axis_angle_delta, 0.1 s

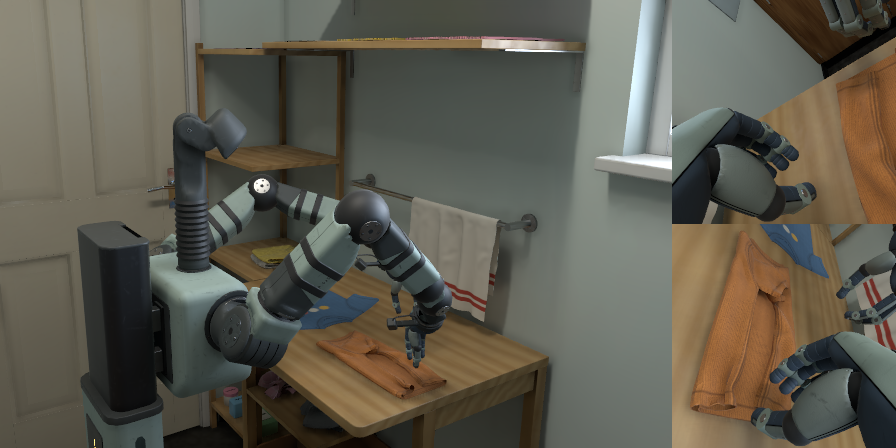R 460 -218 90, 0 -1 -100, 49 87 -1, 25, tips 13 21 105, 18 58 105, 3 58 105, -10 58 102. L 572 -61 122, -1 1 -100, -47 88 1, 23, tips 13 -22 104, 17 -57 105, 4 -58 105, -11 -58 102. Base. Camera -437 -1176 726, 56 79 -25, 82 -58 1

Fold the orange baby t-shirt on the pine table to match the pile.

right position: -0.3 0.0 -0.7; rotation: 0.00 0.03 1.00 5.1; gripper: 2.4; thumb: 0.0 0.0 0.0; index: 0.0 0.0 0.0; middle: 0.0 0.1 0.0; ring: 0.0 0.0 0.0
left position: -0.6 -3.0 -0.8; rotation: 0.00 -0.03 -1.00 5.7; gripper: 2.4; thumb: 0.0 0.1 0.0; index: 0.0 0.0 0.0; middle: 0.0 0.0 0.0; ring: 0.0 0.0 0.0
base: 0.0 0.0 0.0
